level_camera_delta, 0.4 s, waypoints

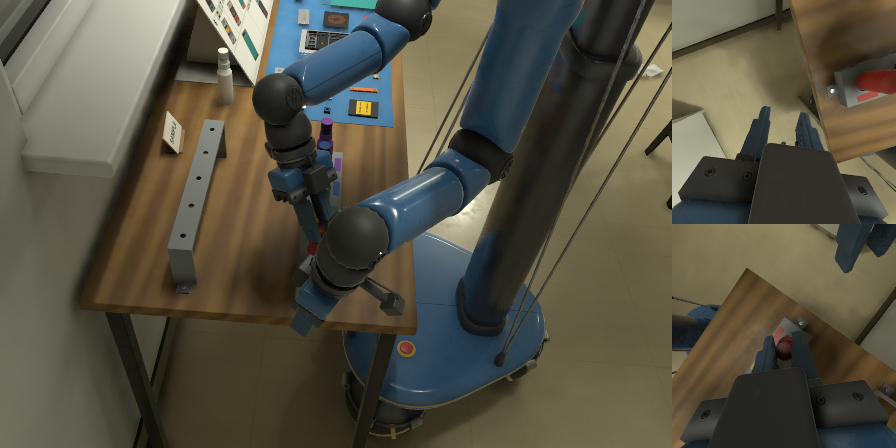R 34 749 664, 34 87 -36, -73 0 -68, 21. L 22 768 509, -22 97 13, 52 0 86, 34. Base. Camera 891, 6 74 67, 100 -8 0

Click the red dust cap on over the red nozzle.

R500500500500500500529 L500500500 B500500500
